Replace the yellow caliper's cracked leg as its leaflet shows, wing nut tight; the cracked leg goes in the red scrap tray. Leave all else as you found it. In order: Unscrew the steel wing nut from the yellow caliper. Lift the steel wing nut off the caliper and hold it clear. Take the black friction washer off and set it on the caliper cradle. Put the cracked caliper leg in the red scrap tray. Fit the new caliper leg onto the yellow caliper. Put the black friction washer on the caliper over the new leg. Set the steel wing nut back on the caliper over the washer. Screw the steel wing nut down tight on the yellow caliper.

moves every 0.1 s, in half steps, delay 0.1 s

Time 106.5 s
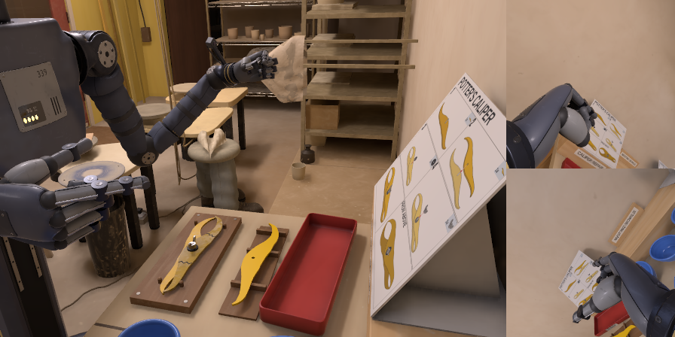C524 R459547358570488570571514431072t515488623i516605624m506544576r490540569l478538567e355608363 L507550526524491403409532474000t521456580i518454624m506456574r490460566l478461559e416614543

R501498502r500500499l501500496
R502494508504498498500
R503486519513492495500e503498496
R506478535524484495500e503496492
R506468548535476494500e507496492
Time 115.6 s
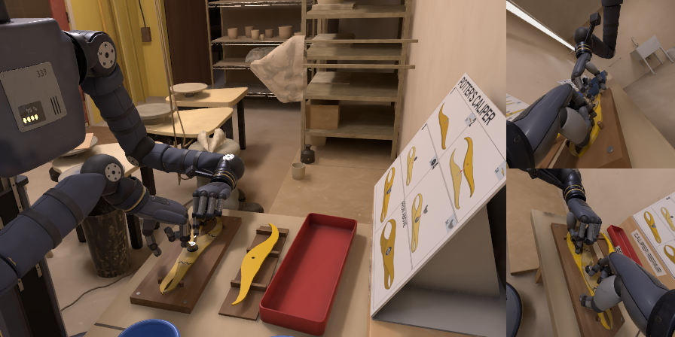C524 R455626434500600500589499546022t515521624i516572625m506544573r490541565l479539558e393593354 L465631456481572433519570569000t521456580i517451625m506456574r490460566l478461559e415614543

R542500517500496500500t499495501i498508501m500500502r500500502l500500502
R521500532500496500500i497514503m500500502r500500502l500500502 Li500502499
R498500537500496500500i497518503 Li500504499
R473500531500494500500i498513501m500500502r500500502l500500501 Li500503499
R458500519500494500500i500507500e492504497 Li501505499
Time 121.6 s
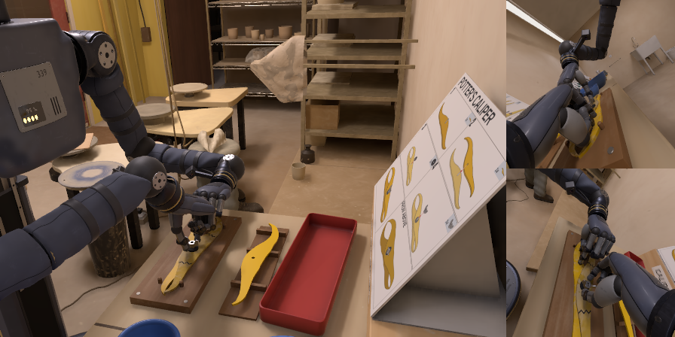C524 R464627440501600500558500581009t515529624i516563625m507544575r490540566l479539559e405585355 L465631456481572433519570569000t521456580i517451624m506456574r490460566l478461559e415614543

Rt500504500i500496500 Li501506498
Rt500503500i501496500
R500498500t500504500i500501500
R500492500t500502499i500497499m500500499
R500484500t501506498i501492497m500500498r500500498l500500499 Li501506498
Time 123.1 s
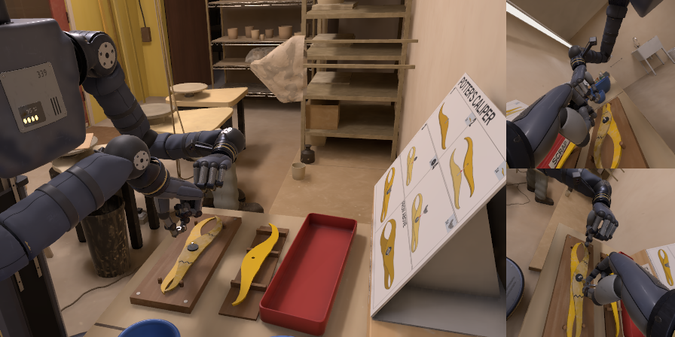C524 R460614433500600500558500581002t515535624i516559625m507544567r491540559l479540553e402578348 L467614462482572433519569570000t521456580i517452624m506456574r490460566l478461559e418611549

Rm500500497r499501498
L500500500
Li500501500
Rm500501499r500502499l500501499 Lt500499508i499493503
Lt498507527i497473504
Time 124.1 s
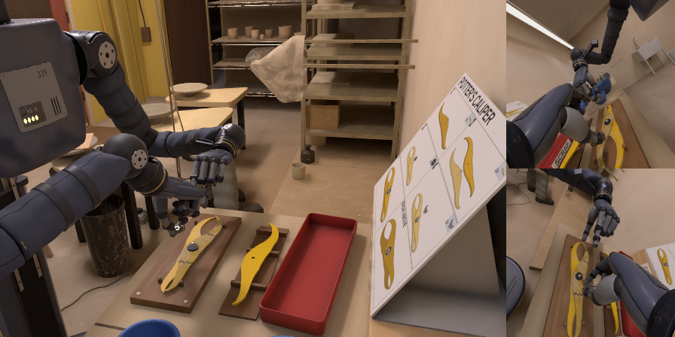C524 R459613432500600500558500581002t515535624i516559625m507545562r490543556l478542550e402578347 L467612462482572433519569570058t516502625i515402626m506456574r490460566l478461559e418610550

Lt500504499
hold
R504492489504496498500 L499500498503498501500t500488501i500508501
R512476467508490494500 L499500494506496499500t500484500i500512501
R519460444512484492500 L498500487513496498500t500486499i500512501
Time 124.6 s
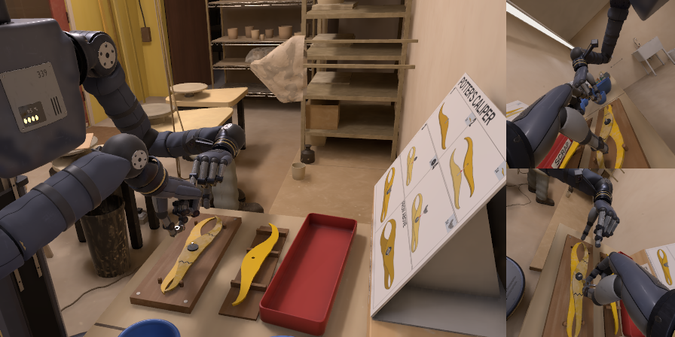C524 R460613431500600501557499582002t515535624i516559625m507545562r490543556l478542550e401577346 L467612462482573434518569570067t515509624i515398625m506456574r490460566l478461559e418610550

R523450430516480492500 L498500483519496497500t500491493i500506498
R526448424518478491500 L497502481521494496500t500489486i500508489
R527452426520480490500 L497502481521492496500t500490485i500510484
R523460435524482490500 L497502481521492496500t501489489i501510484
R519468444528488488500 L497502481521494496500t501489495i501509491
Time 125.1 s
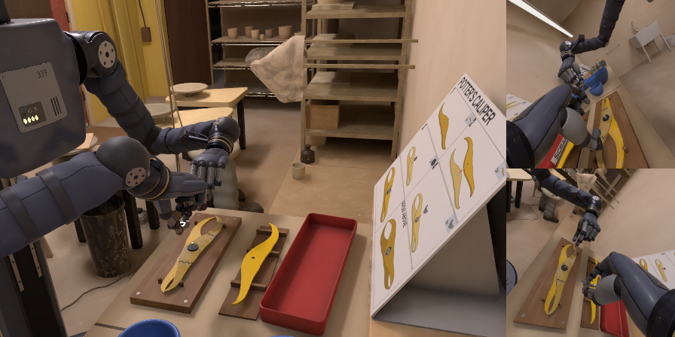C524 R466600414508598517541482589002t515535624i516559625m507545562r490543556l478542550e392571338 L466613458487583446516556581035t516486612i515418616m506456574r490460566l478461559e422609551

R517476449529494487500t502510497 L497502481521494498500t501493498i501507497
R514484453530498489500 L497502481521492498500t500499499i501503499m500500499r500500499
R512490458530498489500 L496506479521492496500i500502500m500501500
R513490460530496489500 L496510479521494496500t500499500i500504500
R512490462530496489500 L497510477519494497500
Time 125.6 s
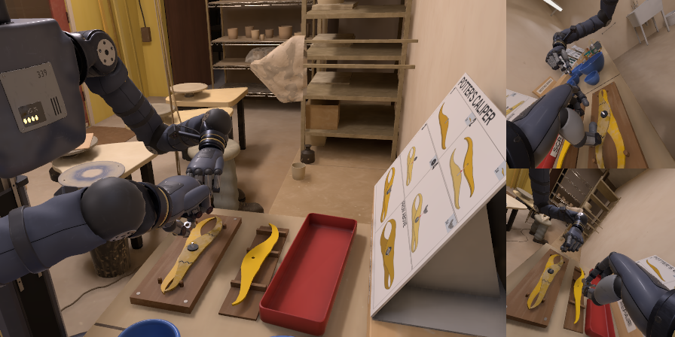C524 R471593401517588544532453582002t516534624i516559625m507545562r490543556l478542550e384575337 L466615454493593463511538592022t517478606i517427607m506456574r490460566l478461559e428607550

R511492468526498489500 L498514474519494497500t500501500i500501500
R510494470522498491500 L497516472521494496500t500497499i500502499m500499499l500500499
R508494476519498493500 L495518473521494496500t500501500i500501500m500499500l501500500
R505496484513498495500 L495520473519494497500t500498499i500503499m500500499l501500500
R503498492 L498522474517494498500t501496499i501505499m500500497r500500497l501500498
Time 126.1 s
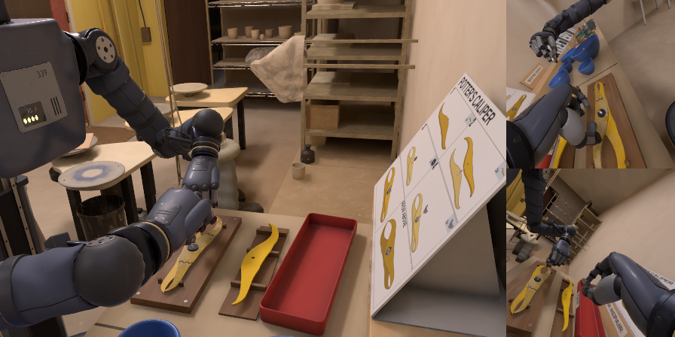C524 R474590393523574564525432569002t516534624i516559625m507545562r490543556l478542550e383581340 L465619447497598481507519598018t517476606i517431607m506456574r490460566l478461559e435608542

Re501494497 L499520476517494498500t500500501i500500501m500500501r500500501l500500501
L496518479514494497500t500500501i499498501r500500501l500500501
L497516481513496498500m500500502
L498514483513498498500i500498500
L499508485508498498500
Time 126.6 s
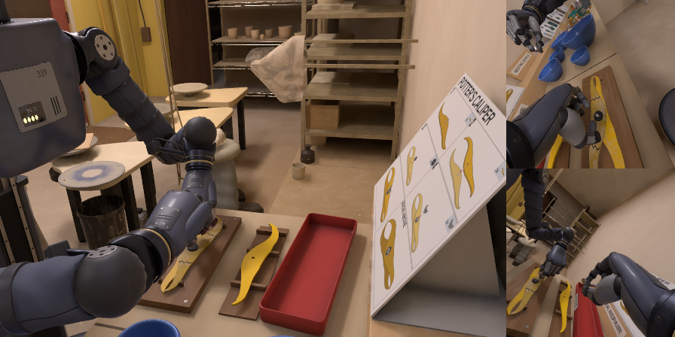C524 R474590392523572566524430568002t516534624i516559625m507545562r490543556l478542550e383581340 L465625442499600496502504600017t517475606i517432608m506457574r490460566l479461560e438609533

L499504494504498498500
hold
hold
L500516500
L500530500
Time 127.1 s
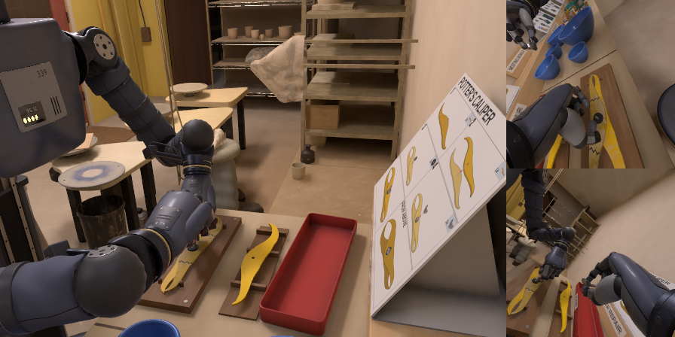C524 R474590392523572565524431568002t516534624i516559625m507545562r490543556l478542550e383581340 L465626440500600500500500600017t517475606i517431608m506457574r490460566l479461560e439609531

L498530501
L500522500t501496500i500504500
L501514502t501495500i501505500
L500506500i501505500
L500502500i500505500
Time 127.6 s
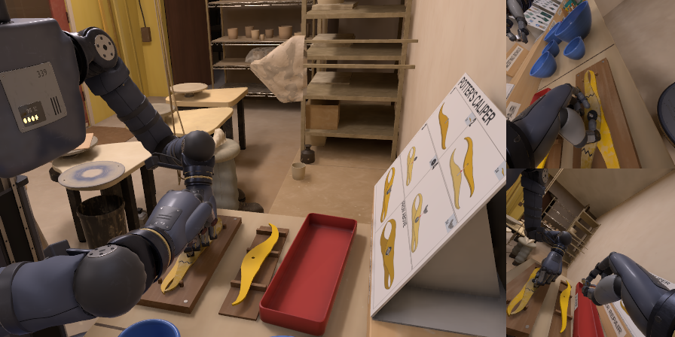C524 R474590392523572565524431568002t516534624i516559625m507545562r490543556l478542550e383581340 L465632440500600500501500600013t517472606i517434608m506457574r490460566l479461560e437610532

Lt500503500i500505500
Li500505500
Lt500500499i500501499
Lt500496499i500502498m500500498r500500498l500500498
Lm500500497r500500497
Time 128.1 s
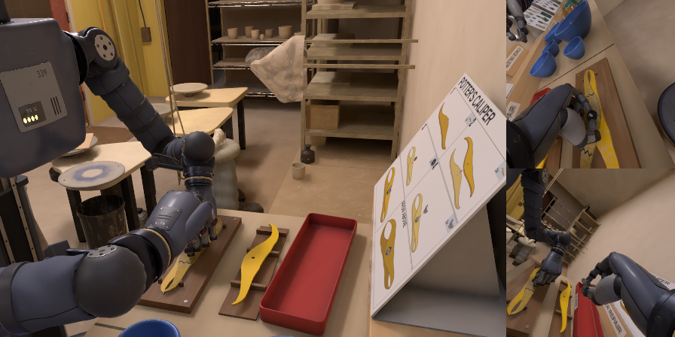C524 R474590392523572565524431568002t516534624i516559625m507545562r490543556l478542550e383581340 L465632440500600500500500600011t517473606i518439608m506457574r490460566l479461560e437610532

Lt500496499i501505498m500500497l501500497
Lt500496499m500500497r500500497
Lt500496498i501507497m500500497r500500497l501499498
Lt500495498i501508497m500500497r500500497l500500498
hold
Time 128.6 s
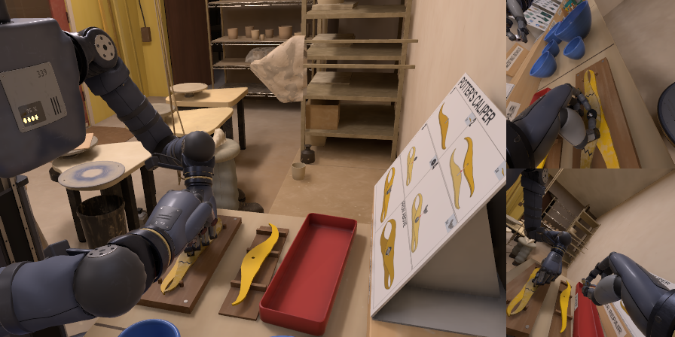C524 R474590392523572565524431568002t516534624i516559625m507545562r490543556l478542550e383581340 L465632440500600500500500600009t518470607i518438608m506457569r490460562l479461556e437610532

L500494500i501507497m500500497r500500497l500500498
L500486500
L500476500t500495497m500500497r500499498l500499498
L501472497e509500487
L510474479e516500470
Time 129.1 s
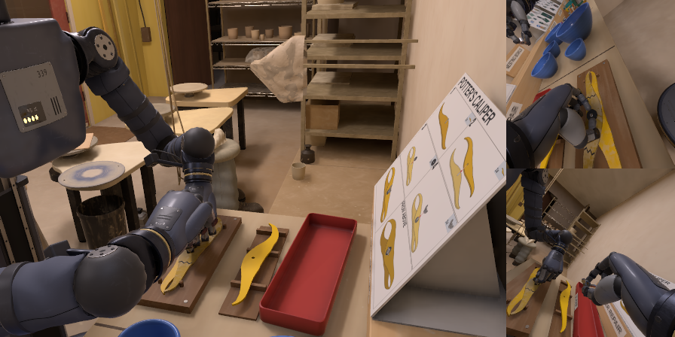C524 R474590392523572565524431568002t516534624i516559625m507545562r490543556l478542550e383581340 L465629440500600500500500600009t518471607i518438608m506457565r490460558l479460553e438610532

L519480461m500499498r500499499l500499499e524496454
L527494451
L527512448
L521528458m500499500r499499499l500499499
L512534474
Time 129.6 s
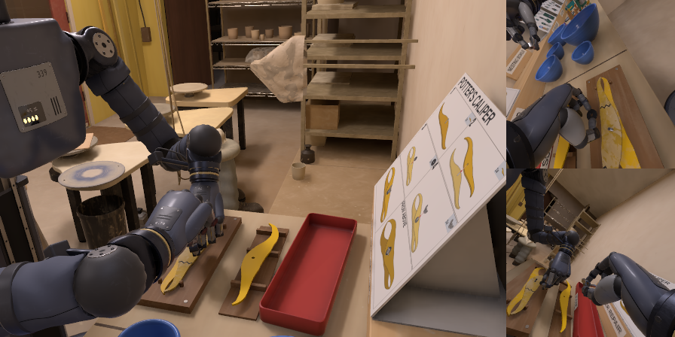C524 R474590392523572565524431568002t516534624i516559625m507545562r490543556l478542550e383581340 L470627430500600500501500600009t518470607i518438608m506456563r490459557l478459552e443609520

L505522488
L501508497
hold
hold
L501510502
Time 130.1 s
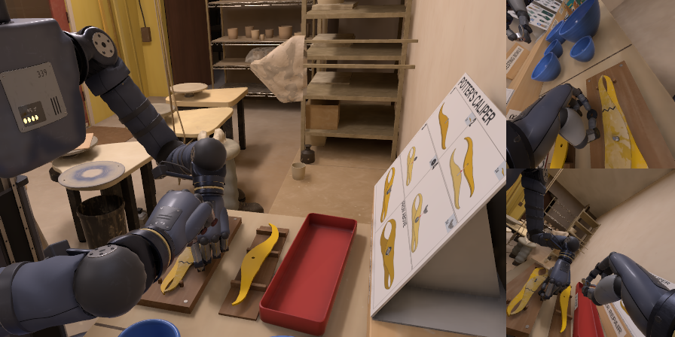C524 R474590392523572565524431568002t516534624i516559625m507545562r490543556l478542550e383581340 L472632426500600500501500600010t518470607i518438608m506455563r490458556l478458551e443610518

L504520503t500496498i501505498r500499499
L503516501t500499499i500502499r500499500
L500506500t500501500i500499500r500501500
Lt500503500i500498500r500501500
Lt500504501i500496500
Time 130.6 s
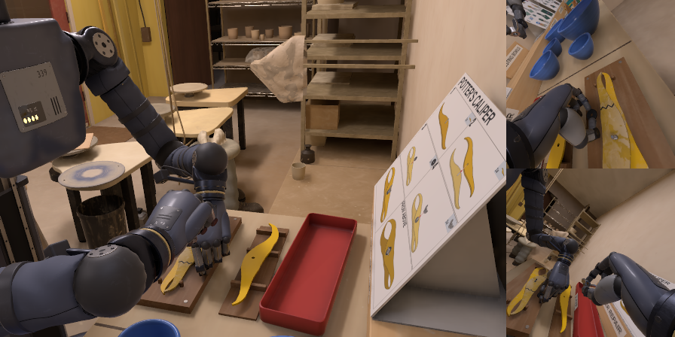C524 R474590392523572565524431568002t516534624i516559625m507545562r490543556l478542550e383581340 L472634427500600500501500600010t518470607i518437608m506455563r490458556l478458551e442610518

Lt499505500i499495500m500500501r500500501l500500501
Lt500502500i499495500
Li499496500
Li499497500
hold
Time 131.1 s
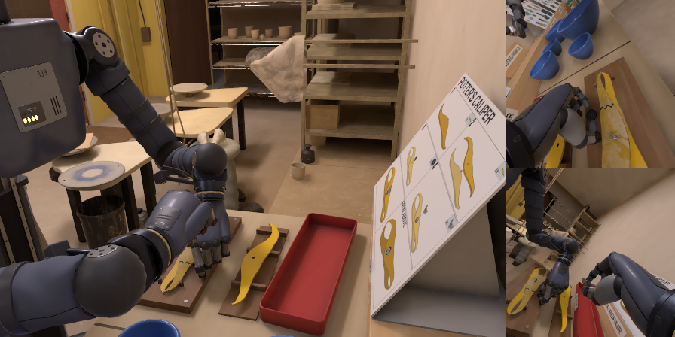C524 R474590392523572565524431568002t516534624i516559625m507545562r490543556l478542550e383581340 L472634427500600500501500600018t518475607i517432608m506455564r490458557l478458552e442610519

Li500498500
Li500499500
hold
L500498500500496500500t499505500i499495500m500501503r500500502l501501502
L500492500500484500500t498508500i499490499m500502506r500500504l500501503
L500486500500472500500i499493500m500501507r500501503l501502505
L500478500500466500500i500498500m500500506r500503504
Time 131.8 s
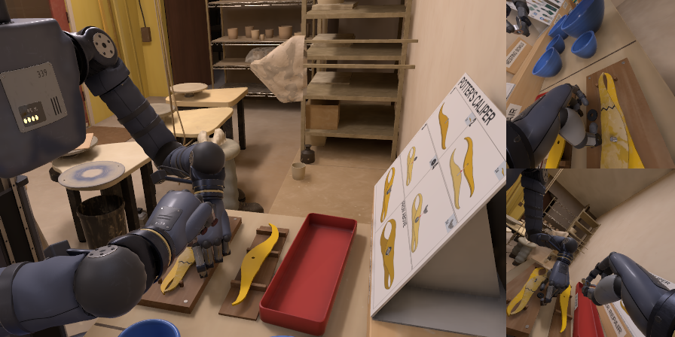C524 R474590392523572565524431568002t516534624i516559625m507545562r490543556l478542550e383581340 L472633427500600500492500600027t516481607i516423607m506456568r490458560l478459554e441611519

L498474501500464500500m500500504r500502504
L497472504500464500500m500500503l500500502
L496472506500464500500i500501500
L492480515500466500500r500499501
L488492522500466500500r500499501l501500501
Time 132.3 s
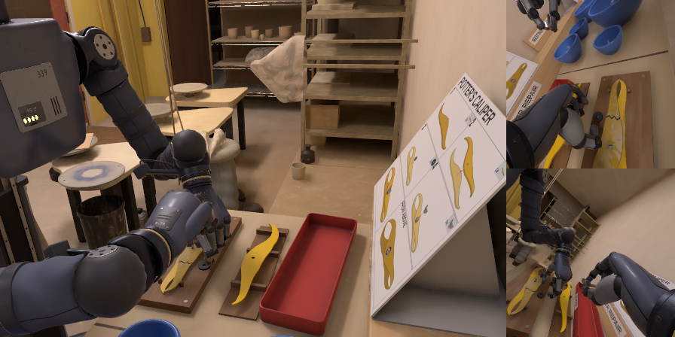C524 R474590392523572566524431568002t516534624i516559625m507545562r490543556l478542550e383581340 L471626428500600499459501591029t516483607i516423608m506456574r490461564l478460558e436613516

L488498524502464499500r500499501e476510510
L488498524502464499500r500500501e488504515
L488500524501466502500r500500501l500501501e483506511
L488502522500466500500e473510500
L489502519502466499500e470510495
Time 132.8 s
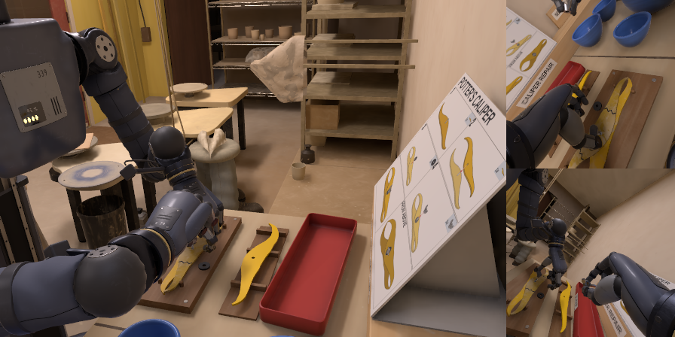C524 R474590392523572566524431568002t516534624i516559625m507545562r490543556l478542550e383581340 L468626434500600499431500573029t516483607i516423608m506456574r490460566l479461560e430616519

L488500517502464499500e484504499
L490502516500464500500e495500503
L493502517500466500500e493502499
L492504515501466502500e495502494
L493504513501468502500e504500494
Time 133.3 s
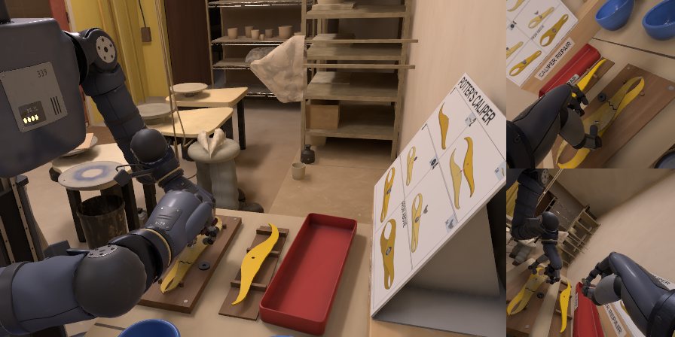C524 R474590392523572565524431568002t516534624i516559625m507545562r490543556l478542550e383581340 L466626439500600499411500546029t516483607i516423608m506456574r490460566l479461560e425617519

L496502506502480499500e505500497
L499502503
hold
hold
L500514500
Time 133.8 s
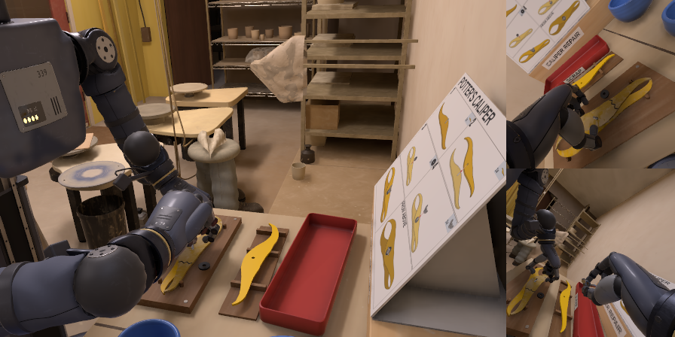C524 R474590392523572565524431568002t516534624i516559625m507545562r490543556l478542550e383581340 L465627440500600500406500534029t516483607i516423608m506456574r490460566l479461560e425617518

L501528502
L499530503
L499524503t501495500i501504500
L501514502t501494499i501505500
L500506500i501505500
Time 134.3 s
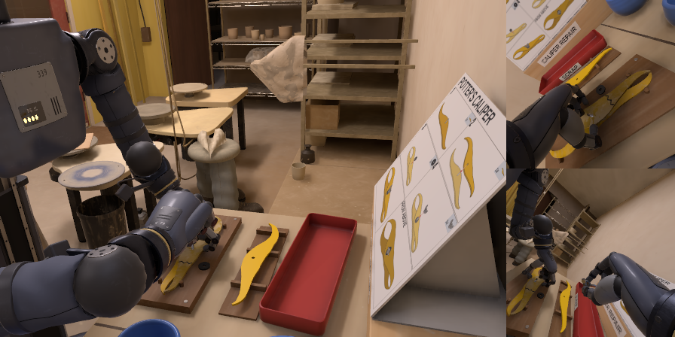C524 R474590392523572565524431568002t516534624i516559625m507545562r490543556l478542550e383581340 L465633441500600500406500535025t516481607i517425608m506456574r490460566l479461560e423618521

Li500505500
Lt499504500i500505500
Li500505500
Li501505500
Lt500501500i501505500
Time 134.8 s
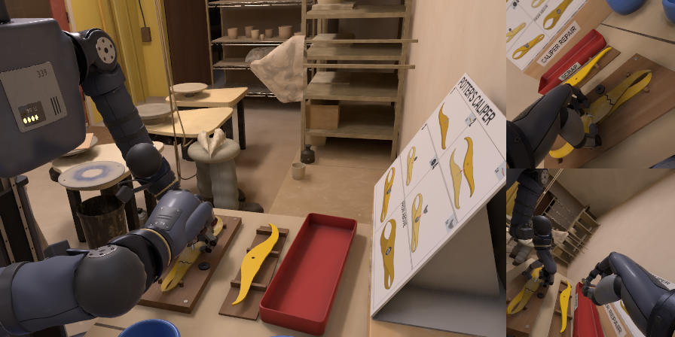C524 R474590392523572565524431568002t516534624i516559625m507545562r490543556l478542550e383581340 L465633441500600500406500535022t516481606i517433608m506456574r490460566l479461560e423618521

L500500500i501505500
Lt500499500i500501499
Lt500496499i500503498m500500498r500500498l500500498
Lt500495499i500504497m500500497r500500497l501500497
Lt501495499i501505498m500500497
L500500500i501507498m500500497r500500497l501500497
